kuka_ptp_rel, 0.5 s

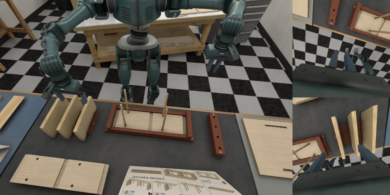R joints 75 42 -65 68 73 -100 34, 567 -331 237, -1 -2 -100, -20 -98 2, 101. L joints 104 56 -97 88 -82 95 -156, 500 330 321, 0 0 -100, -14 -99 0, 20. Torso joints 481. Base. Camera 1006 -34 803, -60 6 -80, 9 100 1

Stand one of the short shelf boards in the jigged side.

R: PTP_REL {A1 -6.19, A2 -1.56, A3 -0.31, A4 -2.83, A5 -1.96, A6 7.32, A7 -1.24}
R: GRIP(50.1)
L: PTP_REL {A1 0.01, A2 0.05, A3 0.01, A4 0.06, A5 0.00, A6 -0.01, A7 0.01}
